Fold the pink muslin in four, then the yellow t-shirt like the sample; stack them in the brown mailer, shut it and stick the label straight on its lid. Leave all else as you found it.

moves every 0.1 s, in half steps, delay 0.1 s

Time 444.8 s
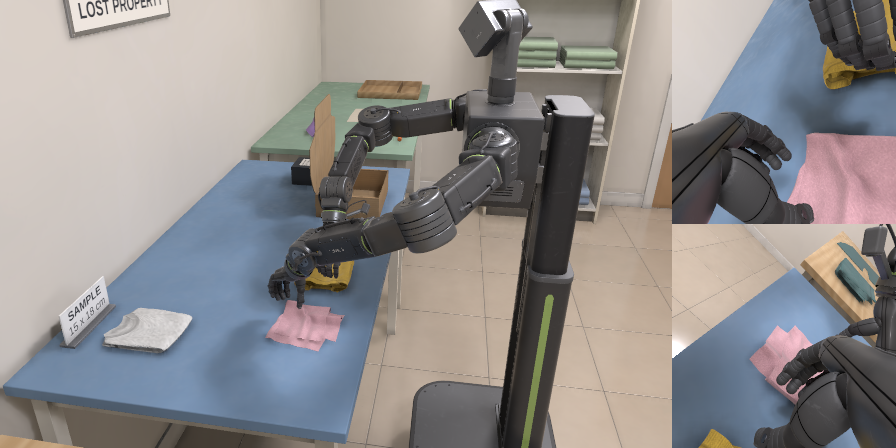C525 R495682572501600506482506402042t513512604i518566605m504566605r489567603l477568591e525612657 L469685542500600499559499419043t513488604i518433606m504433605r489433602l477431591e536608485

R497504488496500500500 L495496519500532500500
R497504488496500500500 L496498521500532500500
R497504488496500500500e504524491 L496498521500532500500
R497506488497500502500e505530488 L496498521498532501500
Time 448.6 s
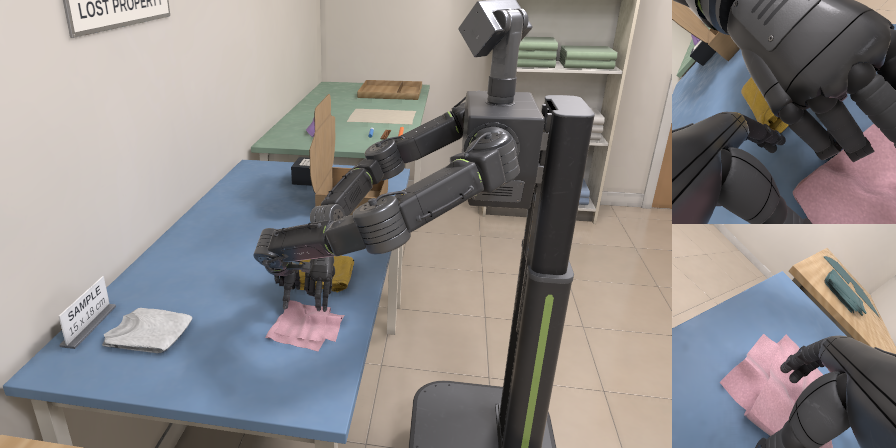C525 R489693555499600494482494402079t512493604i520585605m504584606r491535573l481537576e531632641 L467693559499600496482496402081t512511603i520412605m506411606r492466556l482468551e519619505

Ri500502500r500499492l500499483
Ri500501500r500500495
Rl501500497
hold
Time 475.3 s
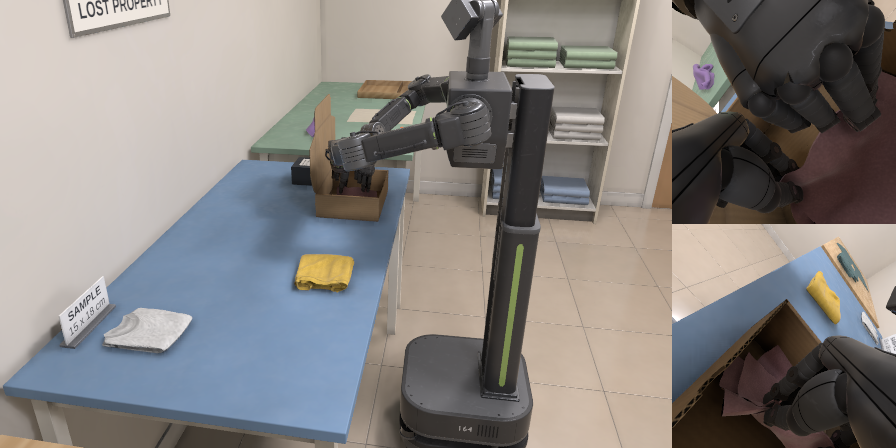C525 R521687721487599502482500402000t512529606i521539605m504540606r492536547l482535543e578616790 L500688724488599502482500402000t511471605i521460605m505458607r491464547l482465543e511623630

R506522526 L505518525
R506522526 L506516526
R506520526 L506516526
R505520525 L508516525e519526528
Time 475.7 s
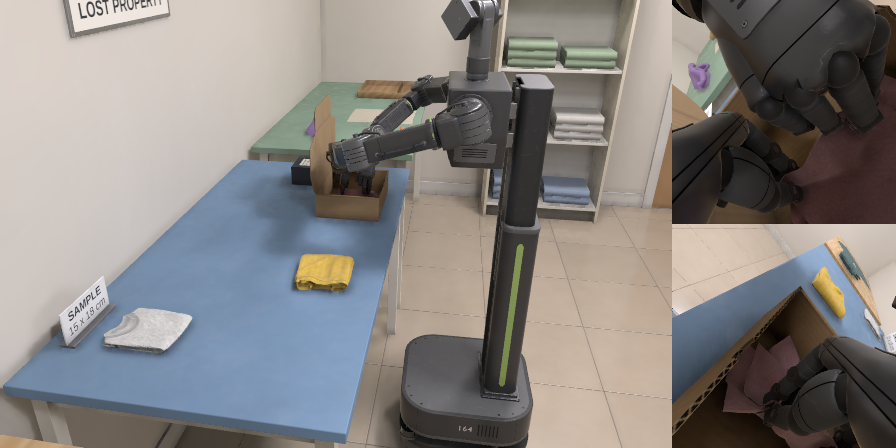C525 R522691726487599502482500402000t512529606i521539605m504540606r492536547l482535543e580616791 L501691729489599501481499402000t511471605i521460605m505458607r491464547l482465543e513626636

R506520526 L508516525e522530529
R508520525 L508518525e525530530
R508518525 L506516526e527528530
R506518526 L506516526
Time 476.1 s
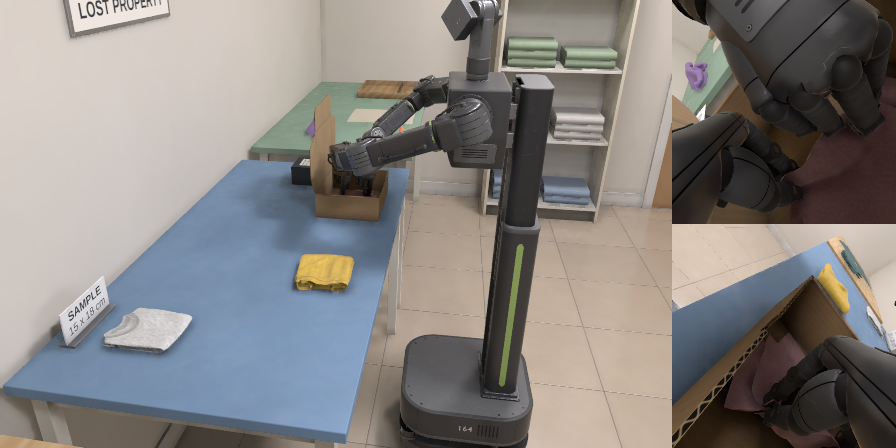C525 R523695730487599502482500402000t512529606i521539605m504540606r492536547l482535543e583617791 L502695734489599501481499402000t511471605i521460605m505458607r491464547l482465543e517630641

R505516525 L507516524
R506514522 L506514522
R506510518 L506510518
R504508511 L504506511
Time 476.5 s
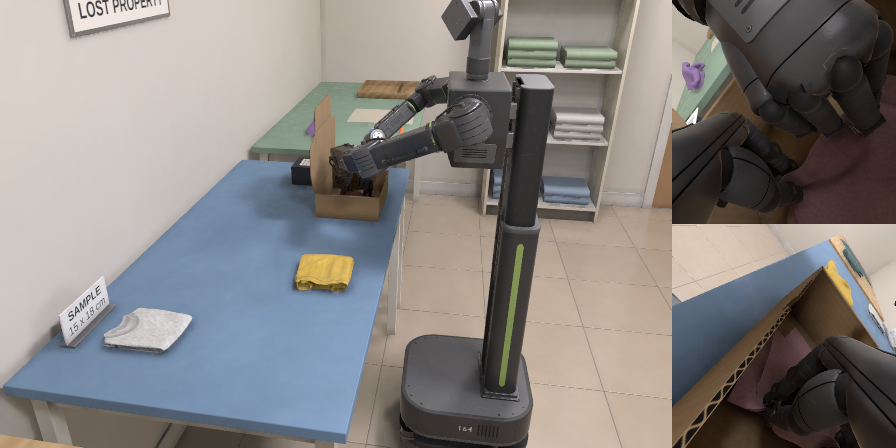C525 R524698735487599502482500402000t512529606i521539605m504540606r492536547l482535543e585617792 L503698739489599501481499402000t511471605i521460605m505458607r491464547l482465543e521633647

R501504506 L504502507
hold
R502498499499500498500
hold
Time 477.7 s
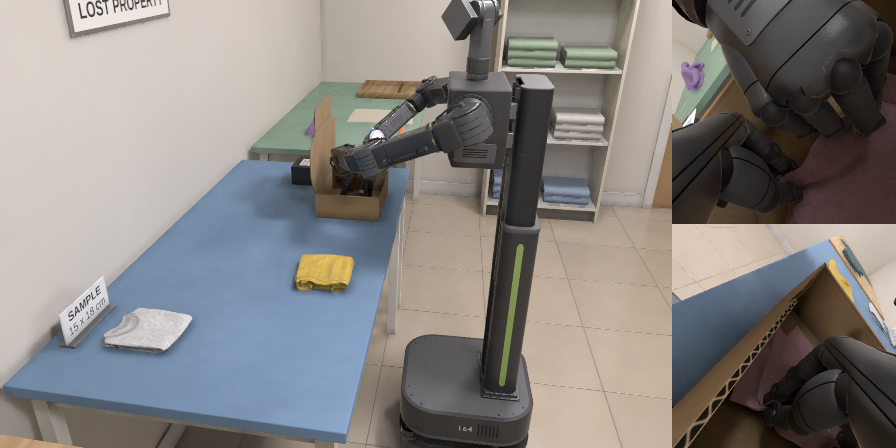C525 R524699736488599502482500402000t512529606i521539605m504540606r492536547l482535543e585618792 L503698741488599501482499402000t511471605i521460605m505458607r491464547l482465543e523634649

R501498497
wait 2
R498498501504502502500 L500498500504500502500
R495498503508502505500 L495498503506500506500
R492498507509502507500 L491498505509500507500
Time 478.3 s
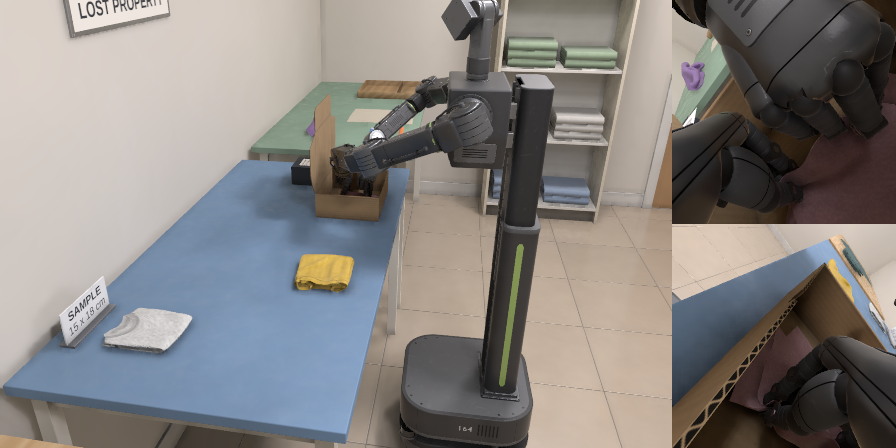C525 R524699736488599502482500402000t512529606i521539605m504540606r492536547l482535543e585618792 L503698741488599502482500402000t511471605i521460605m505458607r491464547l482465543e523634649

R491498508511502507500 L489498509510500508500
R489498509512502509500 L489498509510500508500
R487496510512502509500 L489498509508500509500
R489496509511502507500 L491498508508500509500
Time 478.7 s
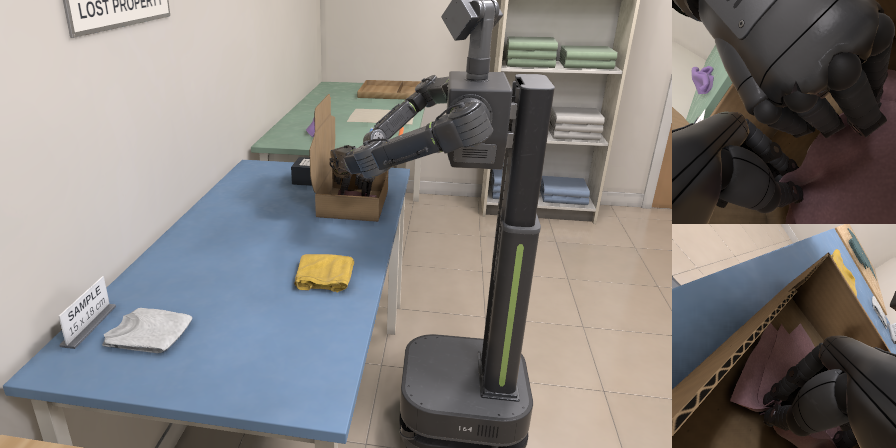C525 R522698738484598509481505402000t512529606i521539605m504540606r492536547l482535543e585617792 L501698743484598507482504402000t511471605i521460605m505458607r491464547l482465543e523635649

R491498508509500507500 L492498507507500508500
R495498503 L495498503
R498498501504500502500 L498498501504500502500
hold
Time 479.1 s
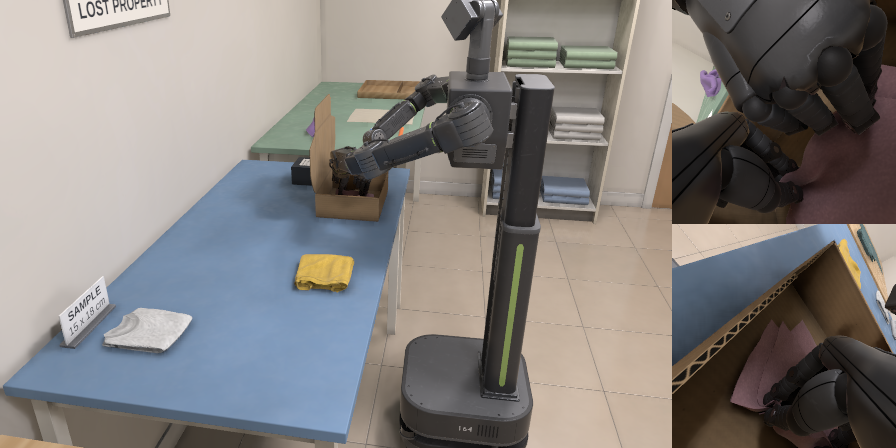C525 R520698740480597514480510403000t512529606i521539605m504540606r492536547l482535543e585617792 L499698744479597511481507402000t511471605i521460605m505458607r491464547l482465543e524635649

hold
hold
Rt502517494 Lt503483495i497506498m500509495
R502498499t501509496i500502500m501501498r500499501l500500501 L502496499500502500500t502491497i499498500m501501497r500500501l500500501
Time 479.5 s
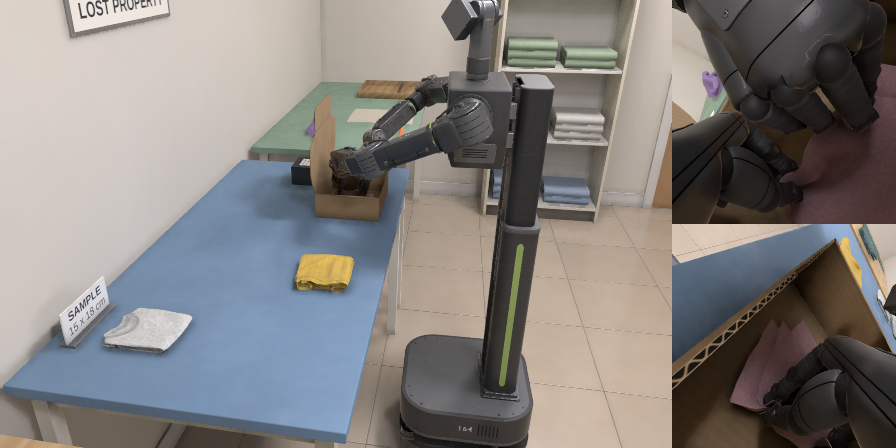C525 R519698740480597515480511403000t512529606i521539605m504540606r492536547l482535543e585617792 L499698744479597511481507402000t511471606i521460605m505458607r491464547l482465543e524635649

R502496499t501493499i502515502m502516500r500498505l501497503 L503494501t501506499i501485502m501486499r500501503l501501505
R503496501t500483499i501527501m501525500l501498506 Lt501518499i500478501m500474500r500502507l500501504
R504496500t500480500i499523500m500520500l500499503 L503494501t500521500i499478500m499479500r500501504l501502505
R504496500t500487500i499516499m500514499r500500502l500500502 L503494501498500501500t500514500i499485499m499488499r500500502
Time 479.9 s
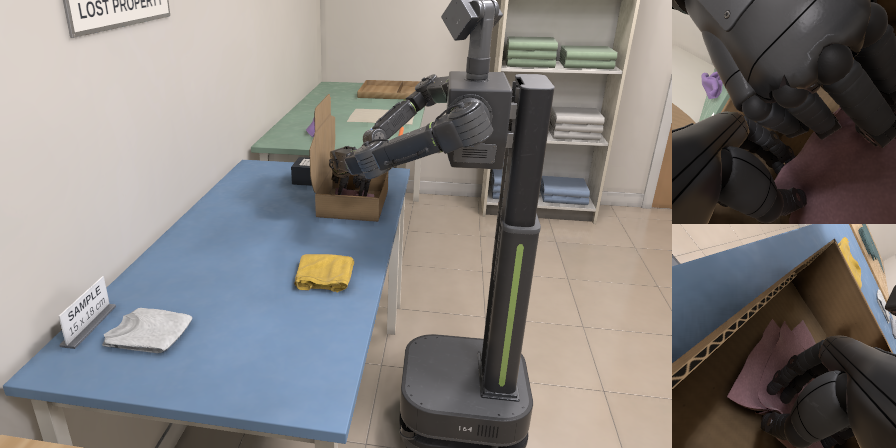C525 R519698741480597515480511403026t512520605i522557606m506559606r492534551l482533547e585616792 L499698745479597512480507402027t513480605i521442607m506439607r491466552l482466547e524635650

R503496501i498506499r500500502l500500501 Lt500505500r500500502
L504494500i500498499l500500501
R502496499r500500502l500500502 Lr500500502
R502496499500500500500r500500502 Lr500500502
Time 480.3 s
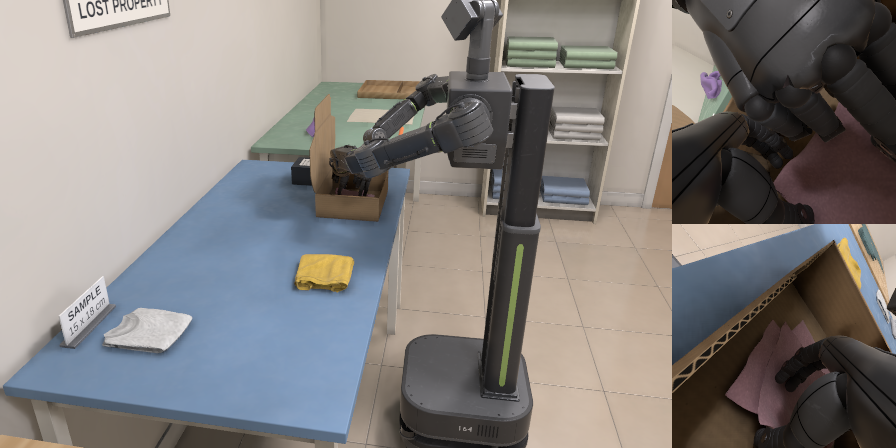C525 R520697741480597515480511403044t512511605i520567605m506568605r492534554l482533549e585616792 L499697745479597511480506402044t512489605i520433605m505433605r491466554l482467549e524635651

L501498497
hold
hold
R503492501 L504492500
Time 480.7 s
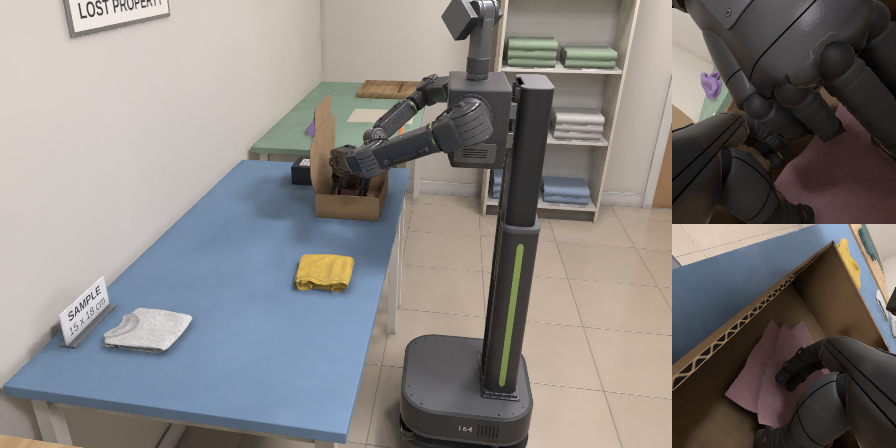C525 R520697741480597515480511403044t513511605i520567605m506568605r492534555l482533550e586616792 L499697745479597511480506402044t512489605i520433605m505433605r491466556l482467550e524634651

R504486502 L505484501
R505476501497500499500 L508474502
R505472501 L507470500499500498500
R506468499496498500500 L508466498
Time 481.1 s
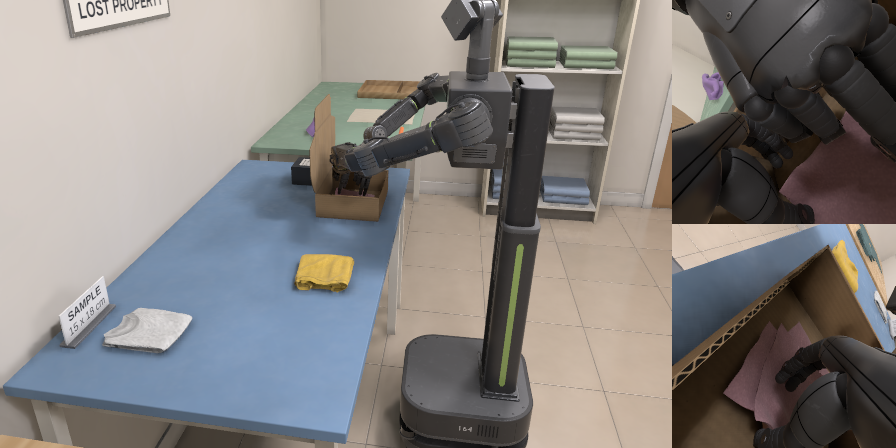C525 R520695742480597514480510403044t513511605i520567605m506568605r492534555l482533550e587615793 L500694746479597511480506402044t512489605i520433605m505433605r491466556l482467550e523633651

R505466497496498500500 L507466496497498499500
R506464494496498500500 L506464494
R507466491494498501500 L507466491497500502500
R506470490 L504470491
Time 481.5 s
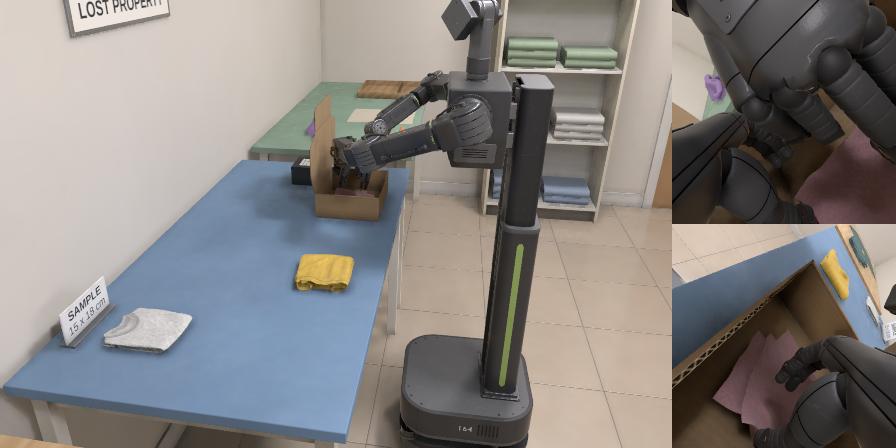C525 R521689741480597511481507402044t513511605i520567605m506568605r492534555l482533550e589613793 L500689746479597509481505402044t512489605i520433605m505433605r491466556l482467550e521631649

R504476491 L504476491497500499500e490480494
R502484492498500501500 L503484493
hold
L502496496
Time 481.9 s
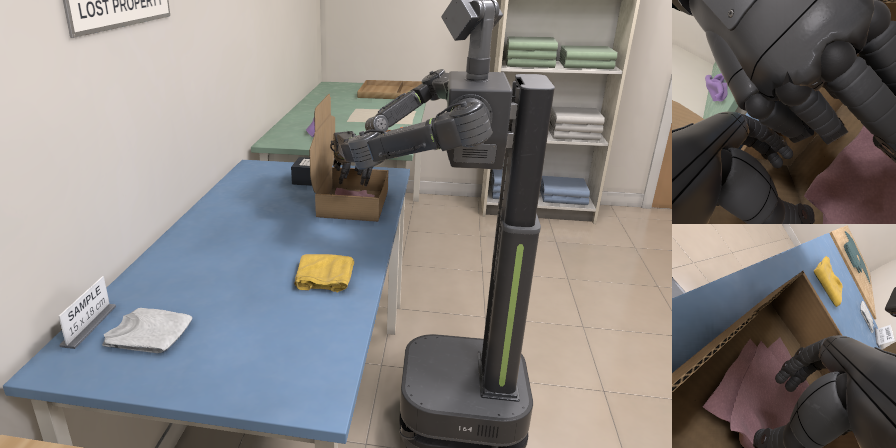C525 R521685740479597509481505402044t513511605i520567605m506568605r492534555l482533550e591612794 L501685745479597508481504402044t512489605i520433605m505433605r491466556l482467550e519627648

hold
hold
R504498495t500503500i500497500m500497500 L506486494
R506498494499500498500t500505500i500495500m500495500 L507472491498500501500
R511498491t500505500 L508456486497498502500
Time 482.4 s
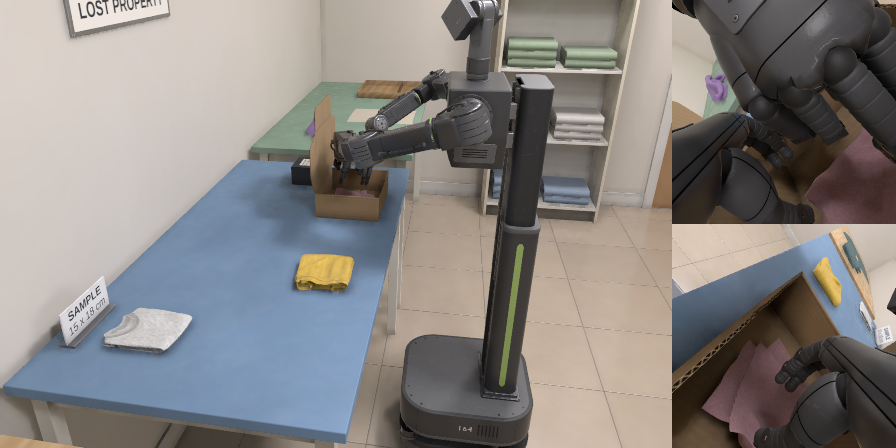C525 R522685740479597509481505402041t513512605i519566605m506566605r492534555l482533550e591612794 L501684744479598508481504402044t512489605i520433605m505433605r491466556l482467550e518627647

R513498490t500502500i500499500m500499500 L508446479497498502500
R515498486496500498500t500506499i500497500m500498500r500500499l500500499 L509442469497498502500
R514498485t500501500i501500500m500499500r500500501l501500500 L507444461
R513498483497498495500t500505500i500497500m500497500r500500499l500500499 L504450449497500499500
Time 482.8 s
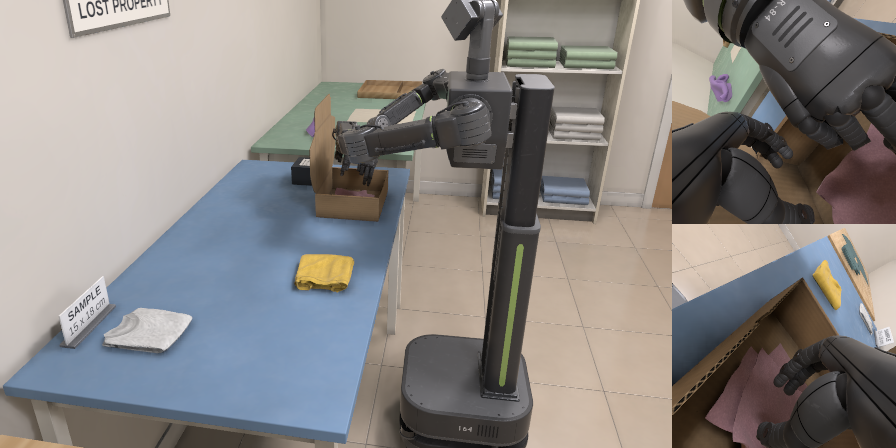C525 R524685739480598507481504402032t513518604i520562605m506563605r492534555l482533550e592611794 L502675741478597505482501402044t513489605i520433605m505433605r491466556l482467550e515622643

R509500480496498493500t500499500i500499500m500499500r500500501l500500501 L501456434
R508500479496498493500i500499500 L499462419e474476425
R507502477496500493500i500501500e482500497 L494468408499500498500e477476414
R507502477496500493500 L492472400
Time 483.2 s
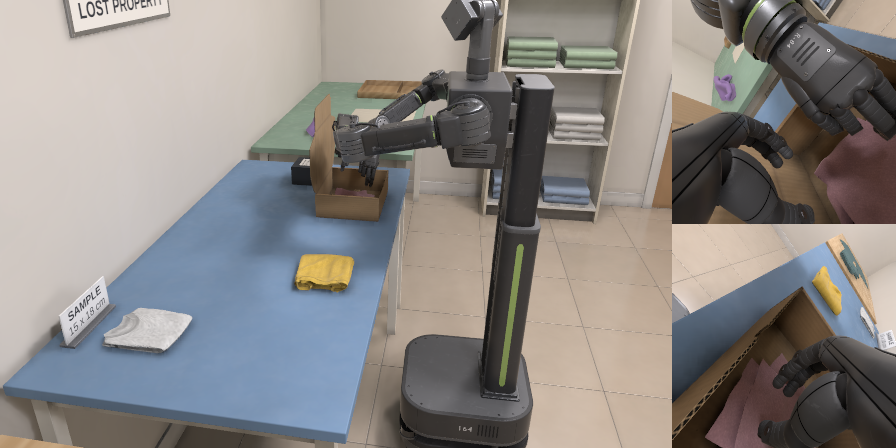C525 R525685735484599505482502402031t513518604i520561605m506561605r492534556l482533550e591612794 L502667729478597505482501402044t513489605i520433605m505433605r491466556l482467550e510618632

R504502479496500493500 L490478397498500497500
R503502482497500490500 L488484398
R501504483497500490500 L486490399498500497500
R501504483 L486496401500500496500
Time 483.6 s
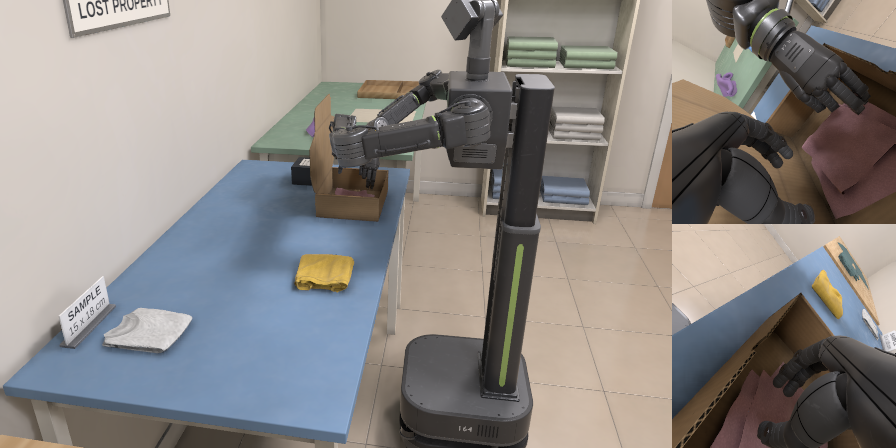C525 R526686732489599502482500402032t513517604i520562605m506561605r492534556l482533551e588612793 L500664712478598504482501402044t513489605i520433605m505433605r491466556l482467550e507615615

R502504485499500494500 L485498404499500494500
R502504485 L486500406499500494500
R501504486499500494500 L484500407499500494500e517494423
R502504487 L483502405499500494500e520490423
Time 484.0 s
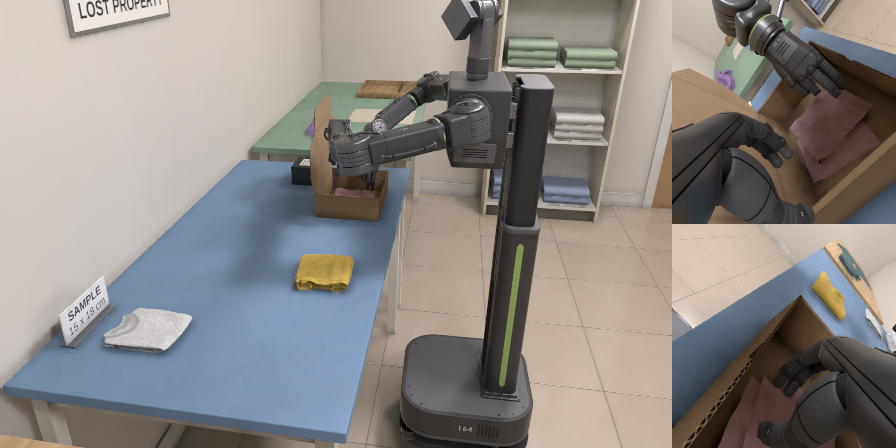C525 R526687730492600501482500402032t513517604i520562605m506561605r492534556l482533551e586613793 L497663695481598504482501402044t513489605i520433605m505433605r491466556l482467550e509615599

R500504488499500494500 L483502405498500492500
R500506488 L485504404
R500506488499500494500 L483504405499500494500
R501506490 L484506407497500495500
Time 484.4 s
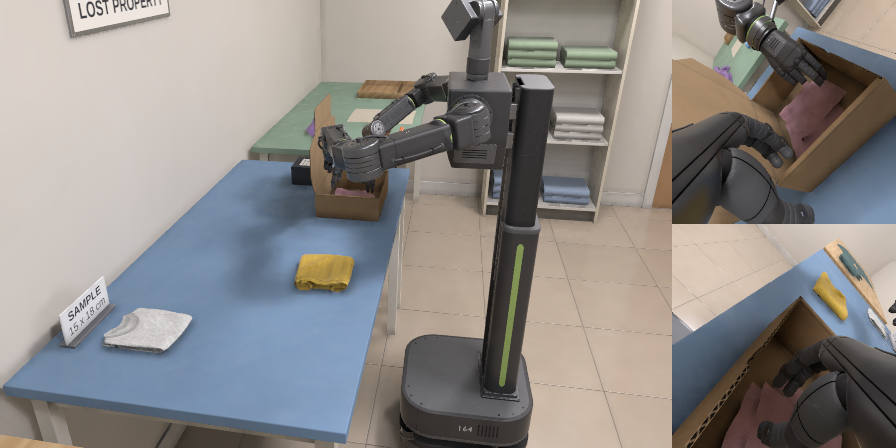C525 R526688728496600500482500402032t513517604i520562605m506561605r492534556l482533551e583615792 L494664679485599504483501402044t513489605i520433605m505433605r491466556l482467550e513613585

R501506490499500494500 L486506413497500495500
R500506493 L489508423499500494500
R501504495 L491508433
R500504496499500498500 L492506447498500497500
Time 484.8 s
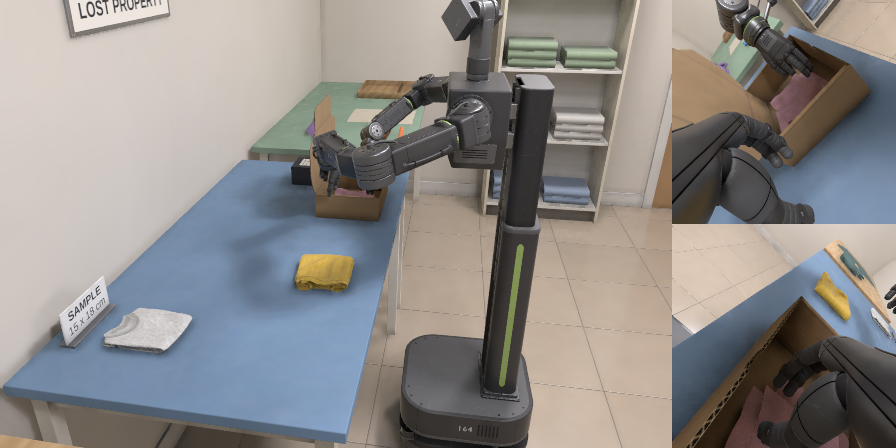C525 R526689726499600500482499402032t513517604i520562605m506561605r492534556l482533551e581616791 L491665664488599503482501402044t513489605i520433605m505433605r491466556l482467550e519614574

R501502497499500498500 L494504459
L497502476499500498500
R502500499
hold
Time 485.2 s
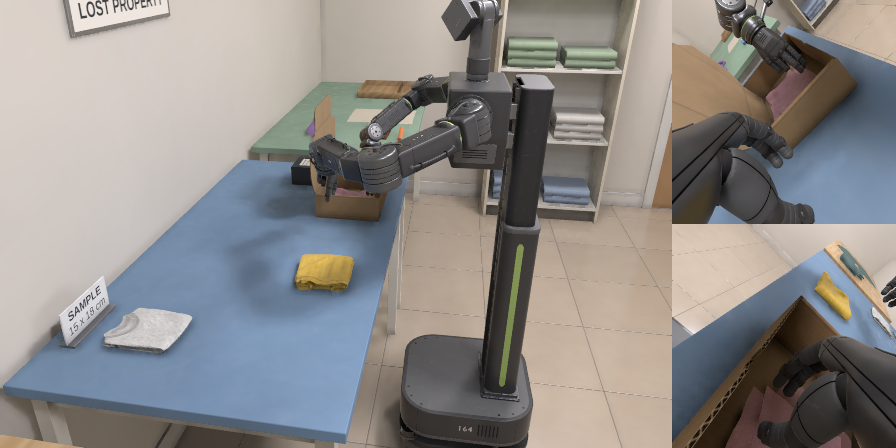C525 R526690726500600499482499402032t513517604i520562605m506561605r492534556l482533551e581616791 L490666658489599502482500402044t513489605i520433605m505433605r491466556l482467550e522614569

hold
L502498499
hold
R502506499
R503514498
R503522498
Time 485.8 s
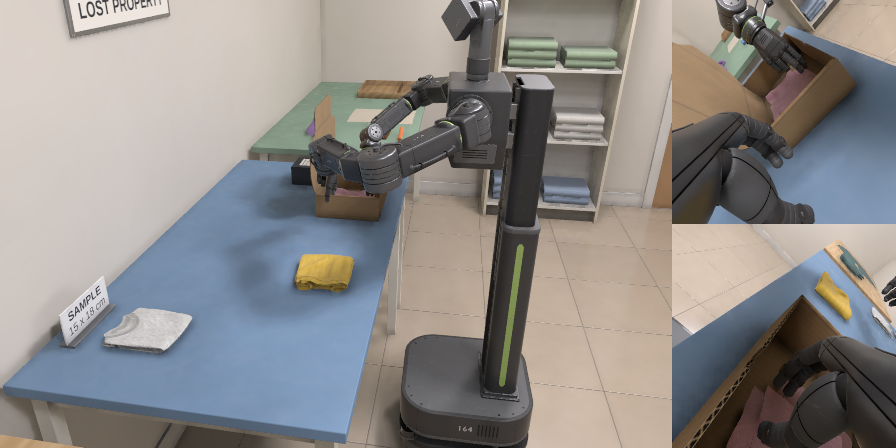C525 R526691726500600499482499402032t513517604i520562605m506561605r492534556l482533551e581616791 L490666658489599502482500402044t513489605i520433605m505433605r491466556l482467550e523614569

R502526499
R502530499502500499500
R502530499
R503526501
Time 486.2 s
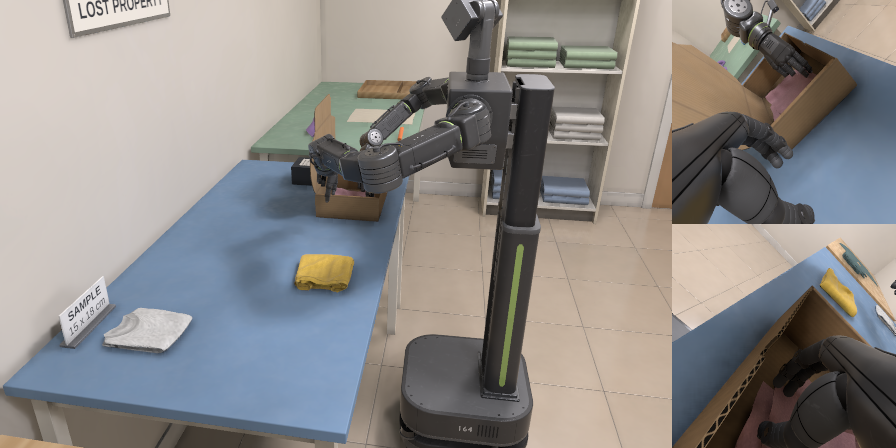C525 R526696726500600499482500402032t513517604i520562605m506561605r492534556l482533551e579618790 L490666658489599502482500402044t513489605i520433605m505433605r491466556l482467550e523614569

R503522501
R503514498
hold
hold
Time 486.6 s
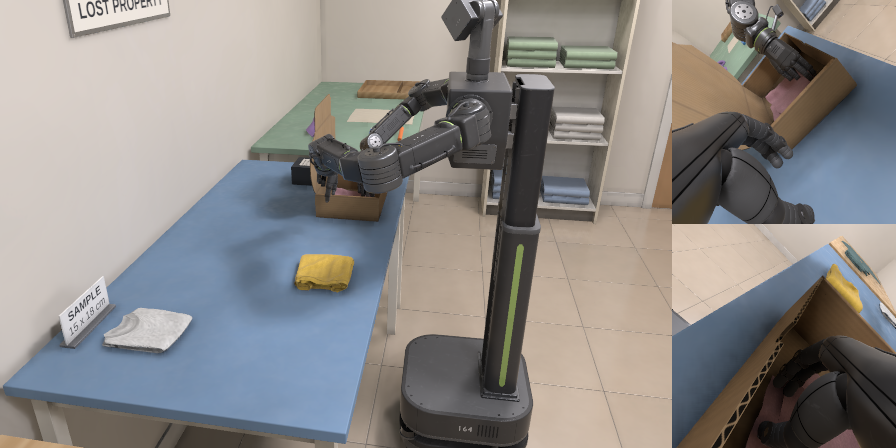C525 R526699726500600500482500402032t513517604i520562605m506561605r492534556l482533551e579620789 L490666658489599502482500402044t513489605i520433605m505433605r491466556l482467550e523614569

hold
hold
R500500500
hold
R502502499
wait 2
R502500499
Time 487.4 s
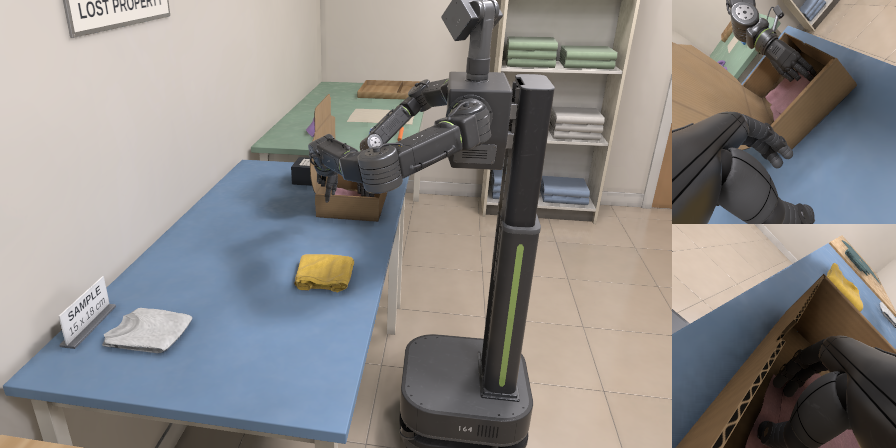C525 R526700726500600500482500402032t513517604i520562605m506561605r492534556l482533551e578621789 L490666658489599502482500402044t513489605i520433605m505433605r491466556l482467550e523614569

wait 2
R502502499498500501500
R501502502
R501502502497500502500
R501504502
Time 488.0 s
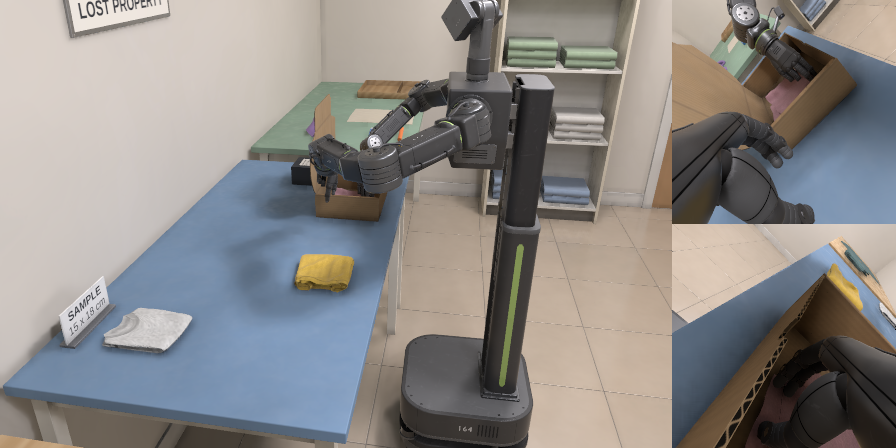C525 R526700726500600499482499402032t513517604i520562605m506561605r492534556l482533551e579621789 L490666658489599502482500402044t513489605i520433605m505433605r491466556l482467550e523614569

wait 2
Rm500501501
Rt499499501
Rm499500501
hold
R502504499
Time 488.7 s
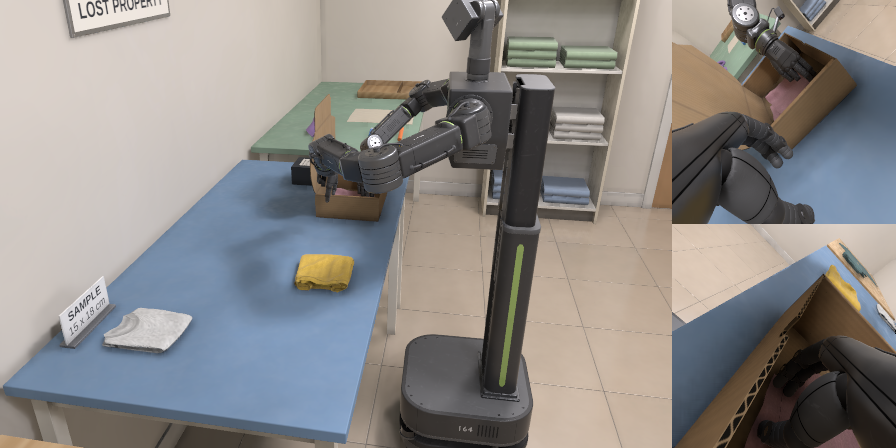C525 R526700726499600498482498402031t513518605i520562605m505561605r492534556l482533551e579621789 L490666657489599502482500402044t513489605i520433605m505433605r491466556l482467550e523614569

R502502499m500501500
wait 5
Rt499506500i500495500m500495500
R500502496
R500504493t500506500i500495500m500495500
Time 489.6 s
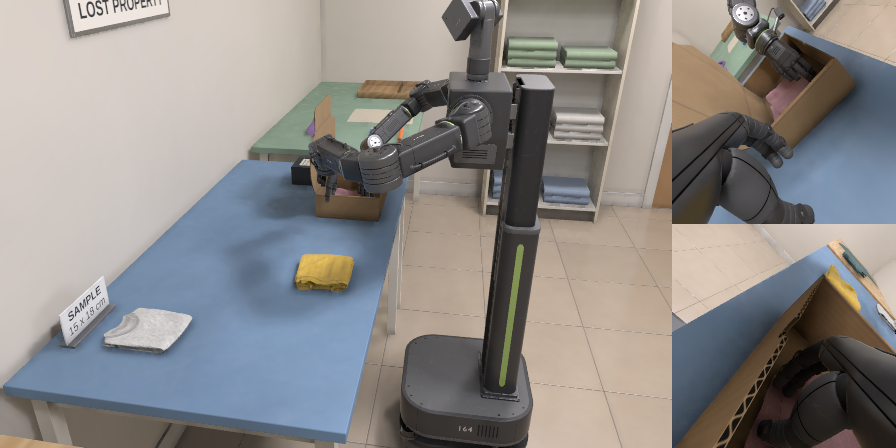C525 R526700726499600498482498402027t513519605i520559605m505559605r492534556l482533551e579621789 L490666658489599502482500402044t513489605i520433605m505433605r491466556l482467550e523614569

R501502490t500506499i500495500m500495500
R501502490t500506499i500495500m500495500
R501502490t500506500i500495500m500495500
R501502490t500505500i500495500m500495500
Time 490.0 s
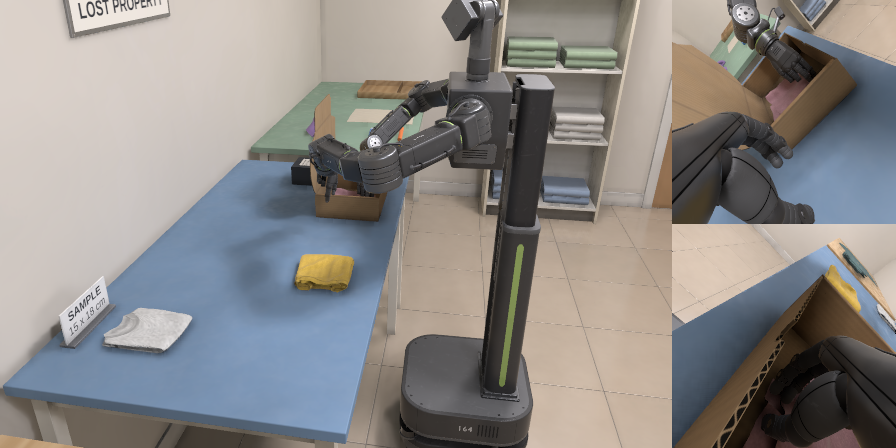C525 R525700725499600498482498402016t512525605i520553605m505553605r492534556l482533551e578621789 L490666658489599502482500402044t513489605i520433605m505433605r491466556l482467550e523614569

R501502490t500505500i500495500m500495500
R501502490t500506500i500495500m500495500
R501502490t500505500i500495500m500495500
R502502492t500506500i500494500m500495500
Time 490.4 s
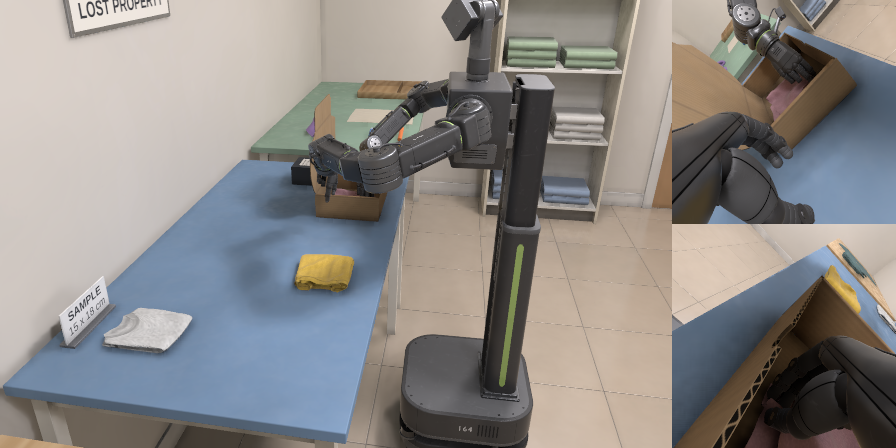C525 R525700723499600498482498402004t512530605i520547606m505547605r492534556l482533551e577622789 L490666658489599502482500402044t513489605i520433605m505433605r491466556l482467550e523614569

R500502493t501507499i500494499m500495500
R501504495t501503499i500493498m500495500
Rm500494499
R502504496t500508498i499497499m500498499l500500499
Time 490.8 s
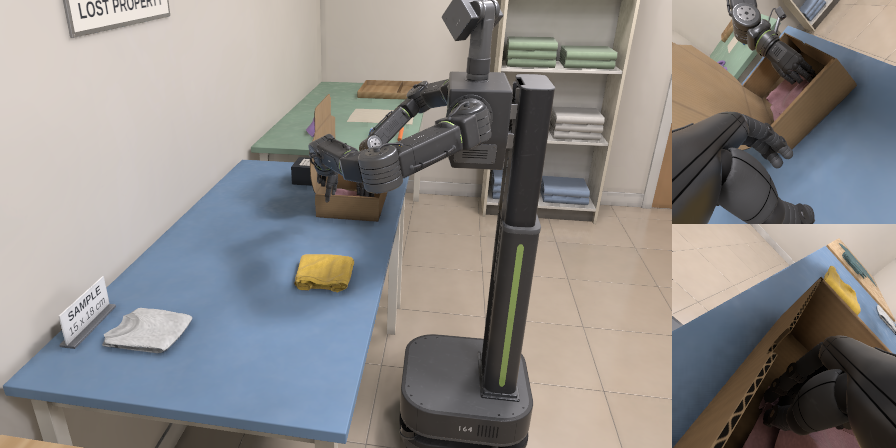C525 R525700722499600498482498402002t512528606i522543606m505543606r492534556l482533551e577622788 L490666658489599502482500402044t513489605i520433605m505433605r491466556l482467550e523614569

R503502498t501514496i497496498m500497497r500500499
Rt502520494i497494498m499495497r500500497l501500498
Rt502522493i497492497m499492496l501500498
R502504499t502519493r500500497l501500498
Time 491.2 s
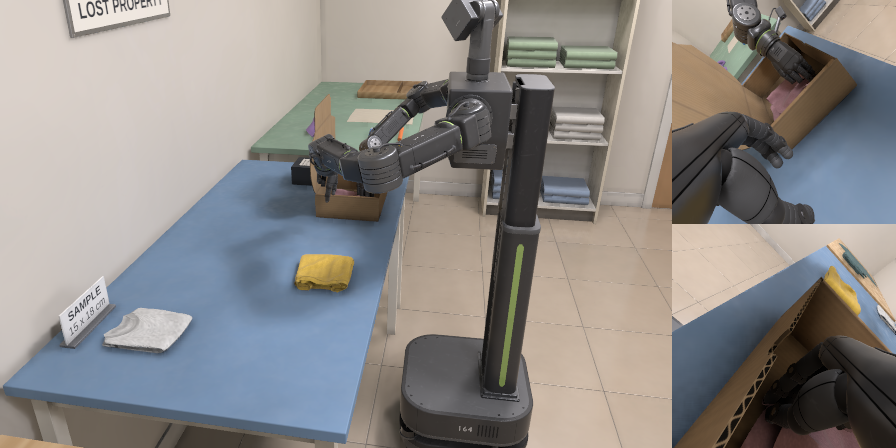C525 R525700722499600498482498402000t512532605i520542605m505543605r492534554l482533549e577622788 L490666658489599502482500402044t513489605i520433605m505433605r491466556l482467550e523614569

Rl500500498
Rt502518493r500500498l500500498
Rr500500498l500500498
Rr500500498
Rr500500498l500501498
Rr500500498
R503500498r500501498l500501498
R502496499
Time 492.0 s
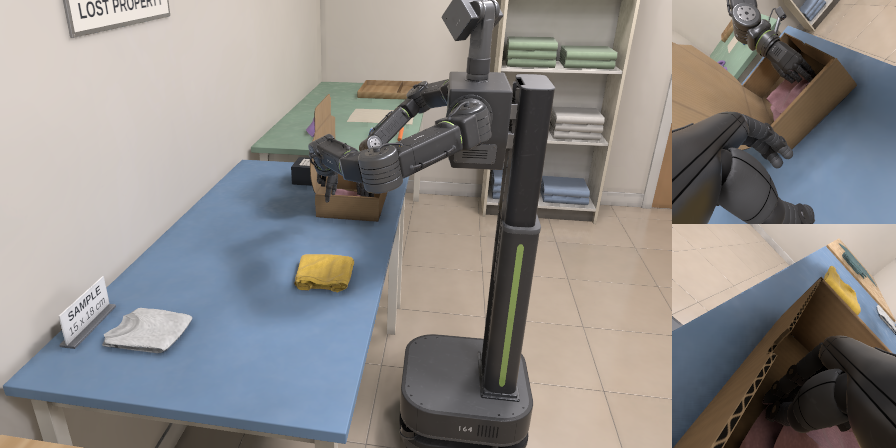C525 R525700722499600498482498402000t512533605i520542605m505543606r492534549l482534544e577622788 L490666658489599502482500402044t513489605i520433605m505433605r491466556l482467550e523614569

R502490499499502498500l500501499
R502484499r499501499
R502478499
R502474499500502500500
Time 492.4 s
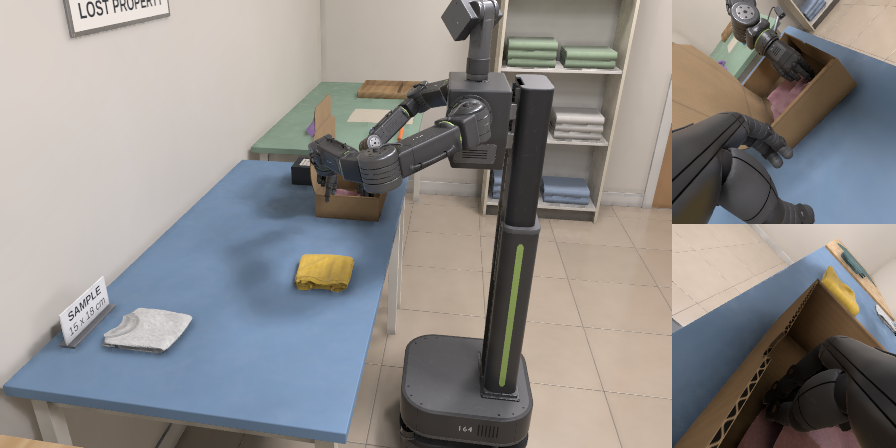C525 R525699722500600498481498402000t512533605i520542605m505543606r492535548l482535543e577621789 L490666658489599502482500402044t513489605i520433605m505433605r491466556l482467550e523614569

R500474500500504500500r500501499
R497476499500506500500
R496480498502508499500
R493482497502510499500
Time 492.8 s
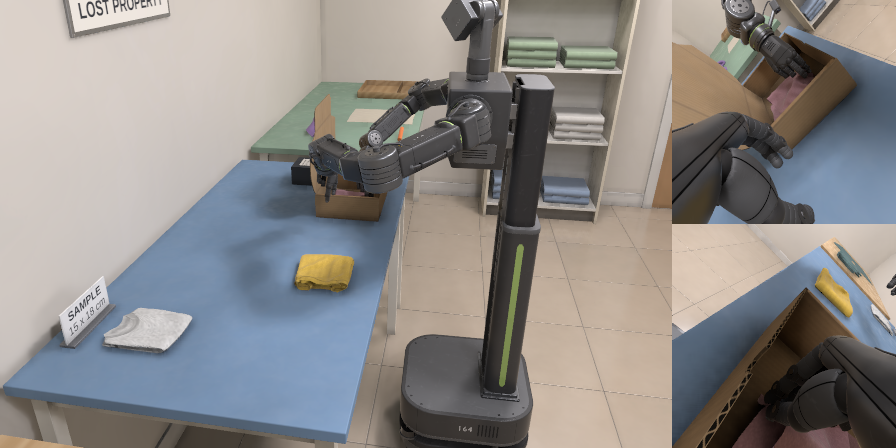C525 R524694722500600498479498402000t513533605i520542605m505543606r491536547l482535543e578620789 L490666658489599502482500402044t513489605i520433605m505433605r491466556l482467550e523614569

R490482494502510499500
R487484494500510500500
R489486493501510502500
R489490493503510501500
